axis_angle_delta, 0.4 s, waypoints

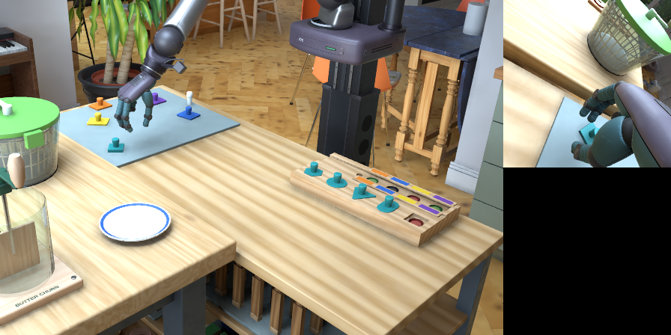R 726 -106 99, 0 0 -100, 99 -11 0, 36, tips 15 21 124, 24 72 125, 7 72 125, -10 40 66, -22 39 60. Base. Camera 1577 1157 751, -64 -62 -46, -71 70 4

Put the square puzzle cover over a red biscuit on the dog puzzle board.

position: 2.9 -6.4 -3.4; rotation: 0.01 0.02 -1.00 3.0; gripper: 3.6; thumb: 0.0 0.0 0.0; index: 0.0 0.1 0.0; middle: 0.0 0.0 0.0; ring: 0.0 0.0 -0.1; little: 0.0 0.0 0.0
base: 0.0 0.0 0.0
